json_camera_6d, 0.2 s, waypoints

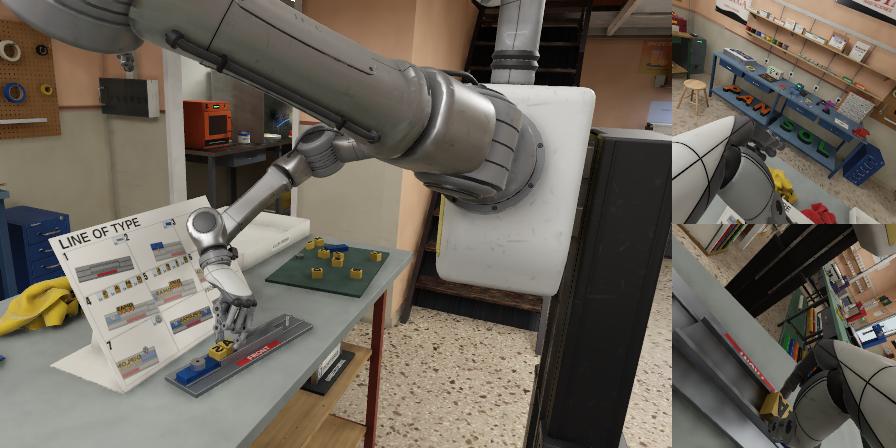R -214 231 960, -22 98 -2, 83 17 -53, 12, tips 15 31 133, 17 71 135, 7 48 68, -11 47 60. L -268 -280 776, -21 32 93, 95 -15 26, 104, tips 9 10 133, 25 -112 135, 6 -113 135, -11 -113 131. Base. Camera 542, 4 -96 -27
{"right": {"position": [-0.214, 0.231, 0.960], "rotation": [0.516, 0.131, 0.847, 0.829, 0.172, -0.532], "gripper": 0.012, "thumb": [0.015, 0.031, 0.133], "index": [0.017, 0.071, 0.135], "middle": [0.007, 0.048, 0.068], "ring": [-0.011, 0.047, 0.060]}, "left": {"position": [-0.268, -0.280, 0.776], "rotation": [-0.220, -0.937, 0.273, 0.953, -0.147, 0.264], "gripper": 0.104, "thumb": [0.009, 0.010, 0.133], "index": [0.025, -0.112, 0.135], "middle": [0.006, -0.113, 0.135], "ring": [-0.011, -0.113, 0.131]}, "base": [0.000, 0.000, 0.000]}

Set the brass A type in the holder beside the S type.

{"right": {"position": [-0.215, 0.235, 0.959], "rotation": [0.516, 0.132, 0.847, 0.829, 0.174, -0.532], "gripper": 0.000, "thumb": [0.022, 0.053, 0.126], "index": [0.020, 0.049, 0.128], "middle": [0.007, 0.048, 0.068], "ring": [-0.011, 0.047, 0.060]}, "left": {"position": [-0.268, -0.280, 0.775], "rotation": [-0.220, -0.937, 0.272, 0.953, -0.147, 0.264], "gripper": 0.104, "thumb": [0.009, 0.010, 0.133], "index": [0.025, -0.112, 0.135], "middle": [0.006, -0.113, 0.135], "ring": [-0.011, -0.113, 0.131]}, "base": [0.000, 0.000, 0.000]}
